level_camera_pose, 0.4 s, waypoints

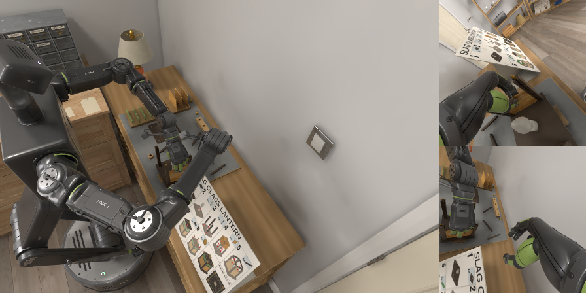R 41 787 593, -1 100 1, 18 -1 98, 41, tips 15 19 124, 24 75 126, 6 75 125, -10 41 66, -22 39 59. L -114 1003 655, 3 100 -7, -48 8 87, 1, tips 14 -40 125, 22 -56 126, 6 -56 125, -10 -40 61, -20 -38 55. Base. Camera 1130, 6 78 62, 100 -8 0
R510697398499600501518499598041t500500500i500500500m500500500r500500500l500500500 L471751414503600493452508587001t500500500i500500500m500500500r500500500l500500500 B500500500

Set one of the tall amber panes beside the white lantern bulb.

Ri500501500l501500499 L471751414503600493452508587015t500509500i501495500m500493500r500500502l500500503
